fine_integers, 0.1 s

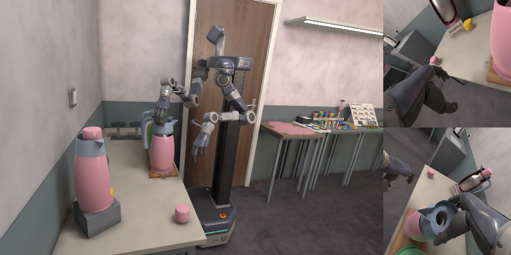R 437 272 319, 3 -5 -100, 31 95 -4, 96, tips 15 -10 124, 21 104 125, 4 105 125, -12 98 123, -28 98 105. L 270 418 150, -1 0 -100, -67 -74 1, 67, tips 15 -6 124, 24 -87 125, 7 -87 125, -10 -41 65, -22 -39 59. Base. Camera 615 1403 635, -28 -92 -29, -96 27 8
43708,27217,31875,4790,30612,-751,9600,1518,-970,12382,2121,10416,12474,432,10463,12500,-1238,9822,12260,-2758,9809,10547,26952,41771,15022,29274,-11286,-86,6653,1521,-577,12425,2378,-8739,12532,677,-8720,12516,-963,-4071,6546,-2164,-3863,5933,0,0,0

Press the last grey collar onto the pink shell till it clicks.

43699,27218,31884,4788,30602,-749,8434,1516,1708,12774,2085,8805,12819,422,9667,12546,-1144,9618,12229,-2762,9776,10524,26945,41766,15022,29281,-11288,-76,6650,1538,-587,12425,2374,-8812,12525,672,-8657,12521,-965,-4078,6524,-2136,-3874,5894,-9,0,0
